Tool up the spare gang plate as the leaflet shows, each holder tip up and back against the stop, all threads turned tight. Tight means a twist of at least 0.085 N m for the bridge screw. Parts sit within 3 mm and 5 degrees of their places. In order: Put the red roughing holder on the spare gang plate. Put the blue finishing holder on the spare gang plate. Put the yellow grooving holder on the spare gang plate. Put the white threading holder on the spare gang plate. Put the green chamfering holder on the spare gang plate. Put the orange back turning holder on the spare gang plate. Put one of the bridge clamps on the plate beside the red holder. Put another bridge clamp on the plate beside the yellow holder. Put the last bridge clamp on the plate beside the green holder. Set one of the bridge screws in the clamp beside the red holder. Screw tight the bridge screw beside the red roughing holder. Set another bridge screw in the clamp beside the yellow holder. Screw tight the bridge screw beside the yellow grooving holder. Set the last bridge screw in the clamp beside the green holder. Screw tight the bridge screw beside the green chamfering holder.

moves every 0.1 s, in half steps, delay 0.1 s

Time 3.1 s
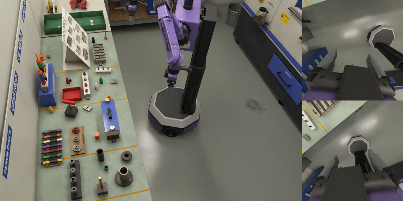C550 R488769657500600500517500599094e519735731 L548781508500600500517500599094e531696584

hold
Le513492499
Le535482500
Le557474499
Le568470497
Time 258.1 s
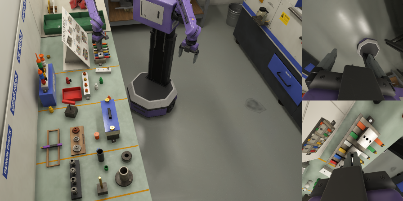C550 R426823642500600500549500587008e406742720 L579781572500600500415500553094e555692645

hold
hold
R500498500500450500516e498510501
R500498500500400500500
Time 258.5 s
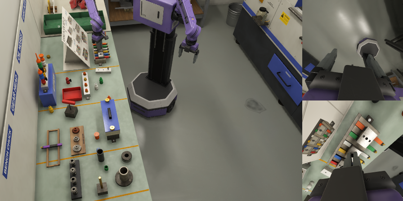C550 R426823642500600500550500587008e406742720 L579781572500600500415500553094e555692645

R500496500500360500500e494526506
R500496500500344500500
R500496500500340500500e494530506
R500498500500338500500
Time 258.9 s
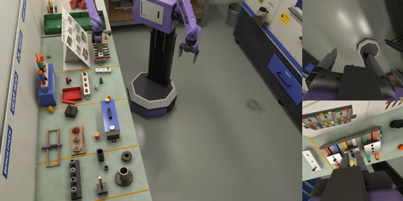C550 R426822642500600500480500598024e405745721 L579781572500600500415500553094e555691645

R500500500500338500500
R498500501500336500500e497522506
R500500500500336500500
R500500500500336500500e497526506
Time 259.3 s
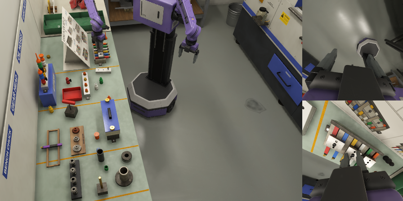C550 R426822642500600500411500546024e404748721 L579781572500600500415500553094e555691645

R500500500500336500500
R500500500500336500500
R500500500500336500500e498520504
R500500500500338500500
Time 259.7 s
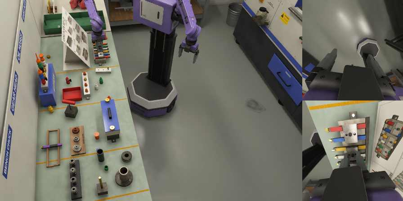C550 R426822642500600500409500459024e404752722 L579781572500600500415500553094e555692646

R500500500500338500500e498524504
R500500500500338500500
R500500500500336500500
R500500500500336500500e498520504
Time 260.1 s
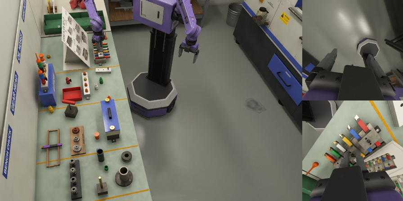C550 R426822642500600500474500403024e404755722 L579781572500600500415500553094e555692645

R500500500499336498500
R500500500499336498500
R500500500499336498500e500520504
R500500500500336500500
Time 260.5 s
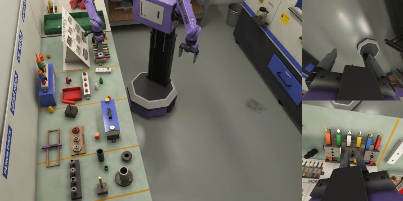C550 R426822642501600500560500420024e404758723 L579781572500600500415500553094e555692645

R500502500500336500500e500526504
R500502500498336501500
R501504502499336498500
R501504502499346498500
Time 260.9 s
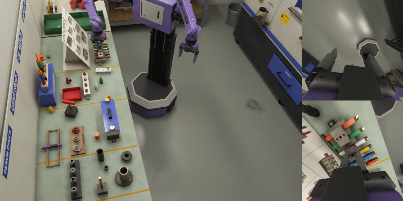C550 R426822642500600500600500497024e404761723 L579781572500600500415500553094e555692645

R501504502500386500500e501516502
hold
R500502500
R499500498500492500500
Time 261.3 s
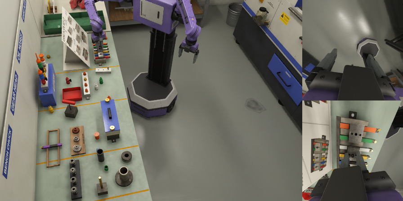C550 R426823643500600500584500554024e404763723 L579781573500600500415500553094e555692645

R500500500
hold
hold
R500500500500550500476
R500500500500600500500
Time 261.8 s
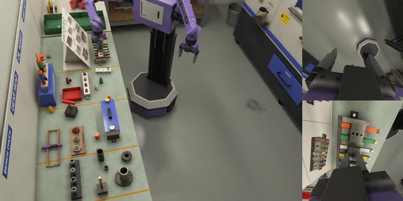C550 R426823642500600500583500555024e404764723 L579781572500600500415500553094e555692645

R500500500500640500500e499482498
R500500500500656500500
R500500500500660500500e500488500
R500498500500662500500
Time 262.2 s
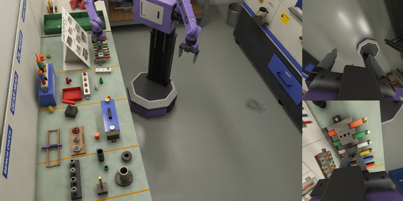C550 R426823642500600500600500497024e404761723 L579781572500600500415500553094e555692645

R500500500500662500500
R500500500501662502500e500486496
R500500500501662502500
R500500500500664500500
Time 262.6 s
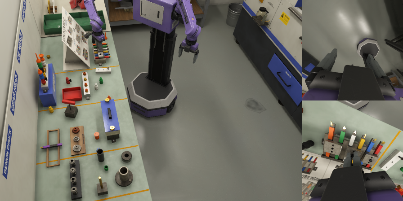C550 R426823642500600500560500420009e404759723 L579781573500600500415500553094e555691645

R500500500500664500500e501480497
R500500500500664500500
R500500500500662500500e501484497
R502500499500662500500
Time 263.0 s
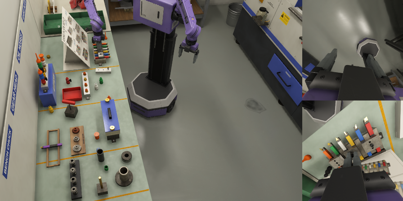C550 R426823642500600500475500403009e404756723 L579781573500600500415500553094e555692645

R502500499500662500500e501484497
R502500499500662500500
R500500500500664500500e502480496
R500500500500664500500
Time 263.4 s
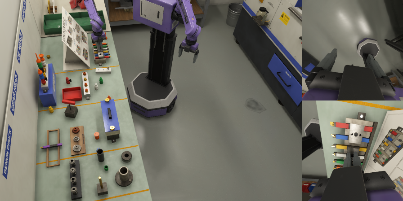C550 R426823643500600500409500458009e404753722 L578781573500600500415500553094e555691645

R500500500500664500500e502482496
R499500498500662500500
R499500498500662500500e501484495
R499500498500662500500
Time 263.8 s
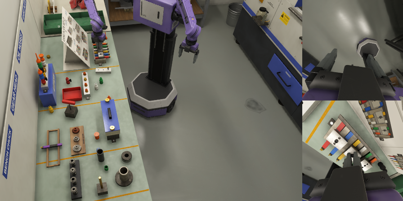C550 R426823643500600500410500545009e404749721 L579781572500600500415500553094e555692646

R499500498500664500500
R499500498500664500500e504476495
R499500498500664500500
R500500500500654500500e506478494
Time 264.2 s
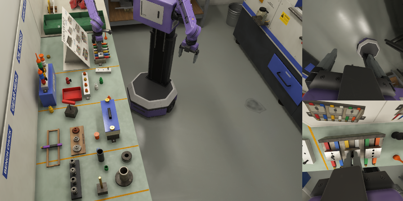C550 R426823642500600500479500598009e405746720 L579781573500600500415500553094e555691645

R500500500500614500500
hold
hold
hold
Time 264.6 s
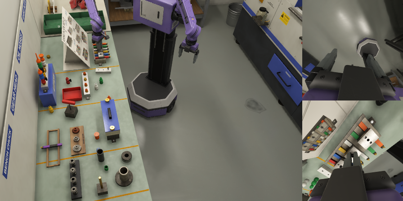C550 R426823642500600500546500589009e406743720 L579781572500600500415500553094e555692645

hold
hold
R500498500500450500515
R500496500500400500500e496518505
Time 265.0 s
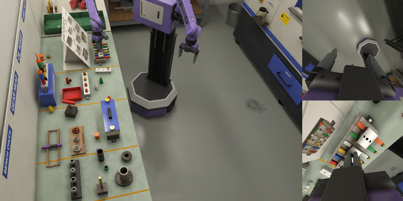C550 R426823642500600500549500587009e406742720 L579781572500600500415500553094e555692645

R500494500500360500500
R500496500500344500500e494528506
R500496500500340500500
R500498500500338500500e495524507
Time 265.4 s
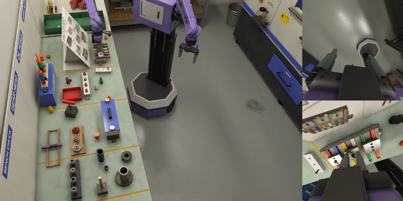C550 R426823642500600500489500599024e405745721 L579781572500600500415500553094e555692645

R498500501500338500500
R498500501500336500500e496528505
R500500500500336500500
R500500500500336500500
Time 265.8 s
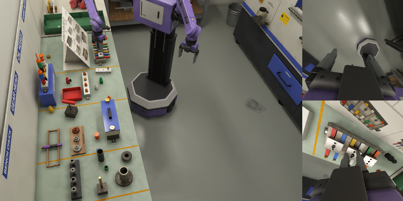C550 R426822642500600500416500554024e404749721 L579781572500600500415500553094e555692645

R500502500500336500500e498524504
R500500500500336500500
R500500500500336500500
R500500500500338500500e499520505
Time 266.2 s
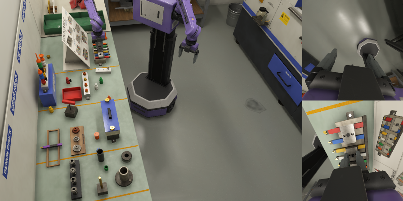C550 R426823642500600500405500467024e404752722 L579781572500600500415500553094e555691645

R500500500499338498500
R500500500500336500500
R500498500500336500500e498520504
R500498500500336500500
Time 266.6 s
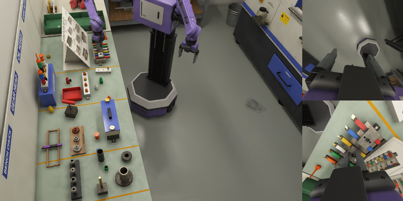C550 R426823642500600500466500406024e404755722 L579781572500600500415500553094e555692646

R501500502500336500500
R500502500499336498500e501520502
R500500500499336498500
R500500500499338498500e501524502
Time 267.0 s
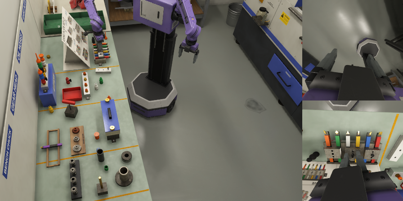C550 R426822642500600500553500415024e404758723 L579781572500600500415500553094e555692645

R500500500500338500500
R500504500498336501500
R500504500500336500500e501520502
R500504500500344500500
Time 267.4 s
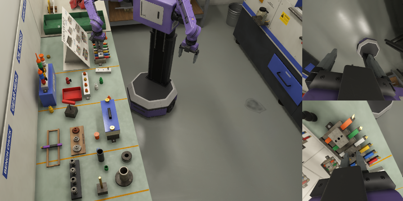C550 R426823642500600500599500488024e404761723 L579781572500600500415500553094e555692646

R500502500499386498500
R500502500
R500502500500474500500
R500500500500492500500
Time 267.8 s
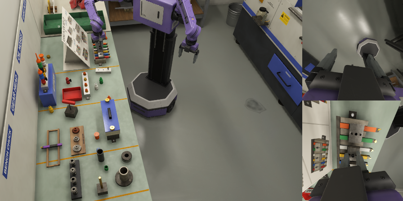C550 R426823642500600500584500554024e404763723 L579781572500600500415500553094e555692645

hold
hold
hold
R500500500500550500476e500500500
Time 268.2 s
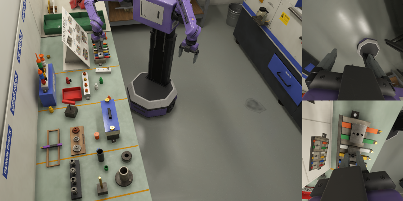C550 R426823642500600500582500557024e404763723 L579781572500600500415500553094e555692645

R500500500500600500500
R500500500500640500500
R500500500501656502500e499484498
R500500500501662502500
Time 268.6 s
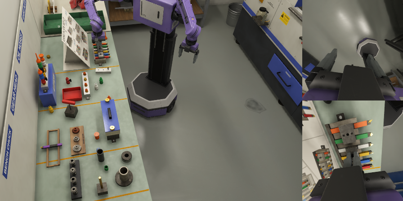C550 R426823642501600500600499510009e404762723 L579781573500600500415500553094e555692645

R500500500501664502500
R500500500500664500500e499482498
R500500500500662500500
R500500500500662500500e498486497
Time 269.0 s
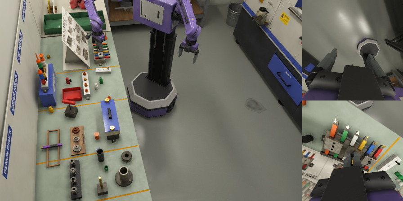C550 R426823642500600500570500428009e404759723 L579781573500600500415500553094e555692645

R500500500500664500500
R500500500500664500500e501484497
R500500500500664500500
R500500500500664500500e501486497
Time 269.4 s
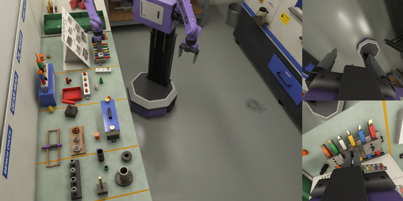C550 R426823642500600500488500401009e404757723 L579781573500600500415500553094e555692645

R500500500502664499500
R500500500502664499500e501484495
R500500500502664499500
R500500500500664500500e502480496
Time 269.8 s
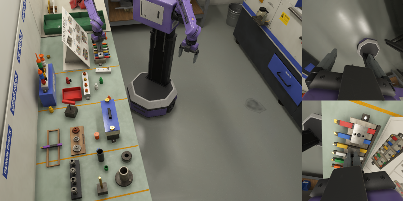C550 R426823643500600500415500448009e404754722 L579781573500600500415500553094e555692645

R500500500500664500500
R500500500500662500500e502482496
R500500500500662500500
R500500500500664500500e503480494
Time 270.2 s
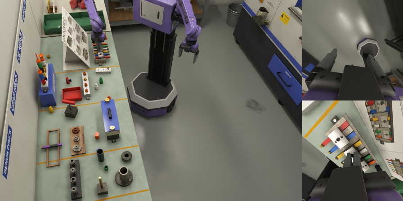C550 R426823643500600500406500534009e404750722 L579781572500600500415500553094e555692646

R500500500502664499500e503478494
R500500500502664499500e503480494
R500500500502664499500
R500500500501664502500e505476493
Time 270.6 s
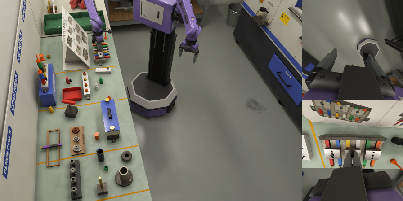C550 R426823642501600500468500595009e405747721 L579781572500600500415500553094e555692645

R500500500501656502500
R500500500501614502500
hold
R500500500500526500500
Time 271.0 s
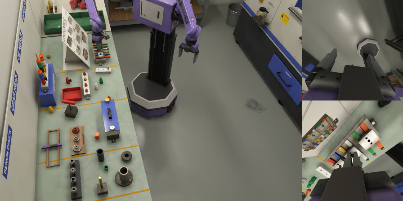C550 R426824642500600500543500590009e406743720 L579781573500600500415500553094e555692645

hold
hold
hold
R500498500500450500515e496514505
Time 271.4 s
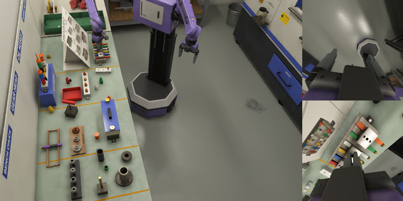C550 R426824642500600500549500587009e406742720 L579781572500600500415500553094e555692645

R500496500500400500500
R500496500500360500500e493528509
R498496501500344500500
R500496500500340500500
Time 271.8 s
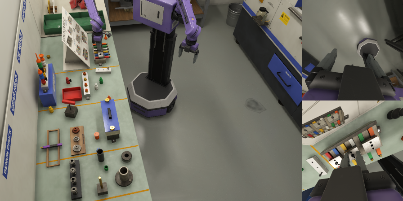C550 R426823642500600500500500600024e405745720 L579781572500600500415500553094e555691645

R500498500500338500500e496526505
R500500500500336500500
R500500500500336500500
R500500500500336500500e498524504
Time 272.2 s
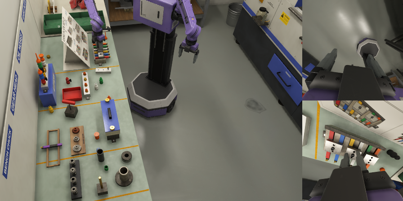C550 R426823642500600500422500563024e404749721 L579781572500600500415500553094e555691645

R500500500500336500500
R500500500500336500500
R500500500500336500500e498524504
R500500500500338500500
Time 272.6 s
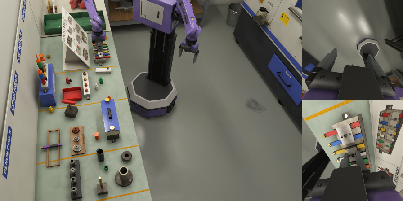C550 R426823642500600500402500478024e404752722 L579781572500600500415500553094e555691645

R500500500500338500500
R500500500500338500500e499520503
R500500500500336500500
R500500500500336500500
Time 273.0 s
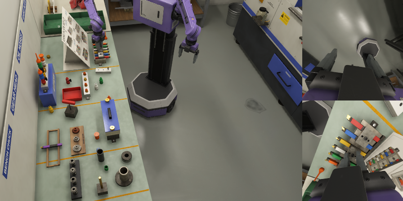C550 R426823642500600500456500410024e404755722 L579781573500600500415500553094e555691645

R500498500500336500500e499520503 Le501500502
R500500500500336500500
R500500500500336500500
R500500500500336500500e500522504
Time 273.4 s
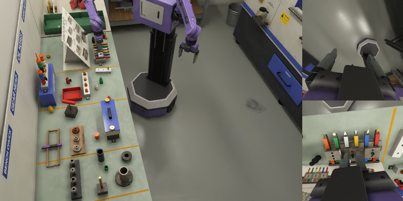C550 R426823642500600500543500410024e404758723 L579781572500600500415500553094e555692645

R500500500499336498500
R500502500499336498500
R500502500499338498500e501518502
R500504500500338500500
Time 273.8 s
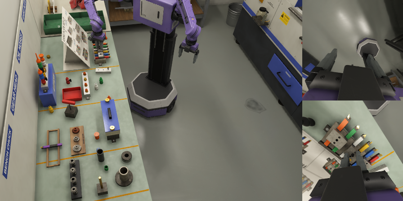C550 R426823642500600500597500477024e404761723 L579781572500600500415500553094e555691645

R500504500500346500500e501520502
R500504500500386500500
R501502502500434500500
hold
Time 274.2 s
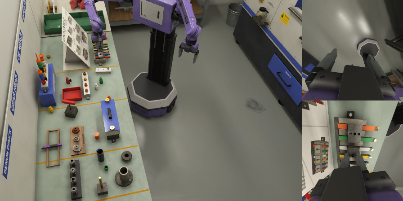C550 R426823642500600500586500551024e404764723 L579781572500600500415500553094e555692645

hold
R500500500
hold
hold
R500500500500550500476
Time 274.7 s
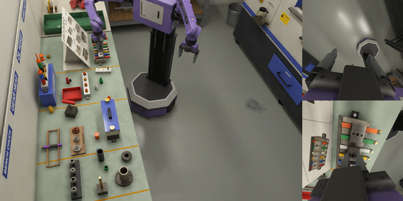C550 R426823642500600500582500557024e404764723 L579781572500600500415500553094e555692645

R500500500500600500500e500494500
R500500500500640500500
R500500500500656500500
R500500500500660500500e499482498
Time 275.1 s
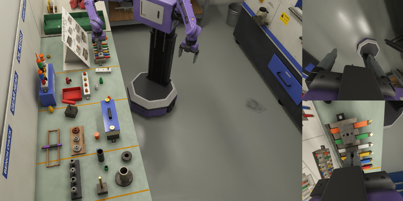C550 R426824642500600500600500510009e404763723 L579781572500600500415500553094e555691645

R500500500501662502500
R500500500501664502500e499486498
R500500500501664502500
R500500500500664500500
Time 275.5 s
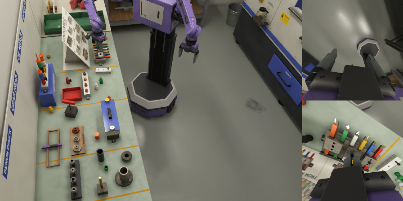C550 R426824642500600500570500429009e404760723 L579781573500600500415500553094e555691645

R500500500500664500500e499482498
R500500500500664500500
R500500500500664500500e501486497
R500500500500662500500
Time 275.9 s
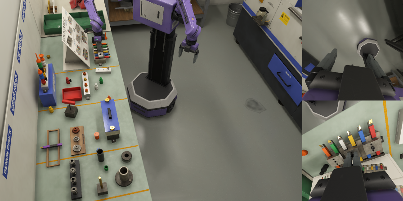C550 R426824642500600500488500401009e404757723 L579781573500600500415500553094e555691645

R500498500500662500500
R500498500500664500500e501484497
R500498500500664500500
R500498500500664500500
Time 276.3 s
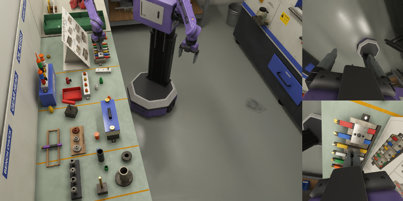C550 R426824643500600500415500447009e404754722 L579781572500600500415500553094e555692645

R500498500500664500500e502478496
R500498500500664500500
R500498500500664500500e502480496
R499498498500662500500
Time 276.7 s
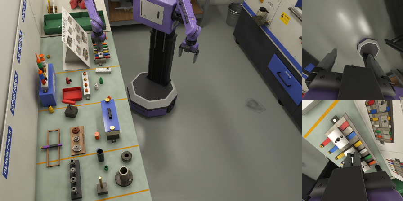C550 R426824643500600500406500534009e404751722 L579781572500600500415500553094e555692645

R499498498500662500500e503480494
R499498498500664500500
R500498500500664500500e504478495
R500498500500664500500
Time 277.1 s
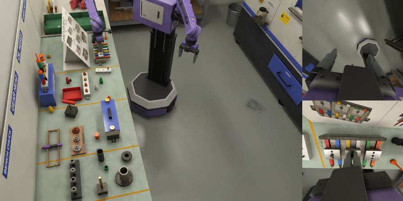C550 R426824642500600500467500594009e405748721 L579781573500600500415500553094e555692645

R500498500500656500500e504480495
R500498500500614500500
hold
hold
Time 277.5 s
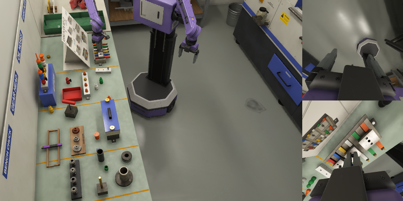C550 R426824642500600500543500591009e405744720 L579781572500600500415500553094e555692645

R500498500500508500500
hold
hold
hold
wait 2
